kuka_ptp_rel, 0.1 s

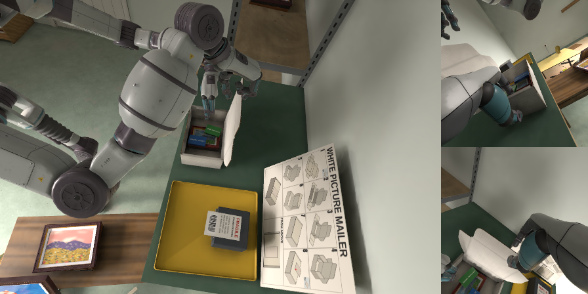R joints 91 13 -44 92 34 -101 40, 820 44 1185, 3 1 -100, 99 15 3, 13, tips 22 35 152, 23 82 154, 9 54 93. L joints 54 37 -24 91 92 -73 -59, 725 181 901, 10 -33 -94, -20 92 -35, 20, tips 21 -30 153, 22 -86 154, 9 -55 89. Torso joints 482. Base. Camera 776 -448 1692, 3 51 -86, 98 14 12

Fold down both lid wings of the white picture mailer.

R: PTP_REL {A1 0.39, A2 -0.26, A3 -1.51, A4 -0.80, A5 -1.45, A6 -0.96, A7 3.84}
R: GRIP(20.4)
L: PTP_REL {A1 -0.03, A2 -0.04, A3 -0.02, A4 -0.20, A5 0.04, A6 -0.01, A7 -0.15}
L: GRIP(19.3)
L: SET_middle({middle_x -0.9, middle_y 0.6, middle_z 0.6})
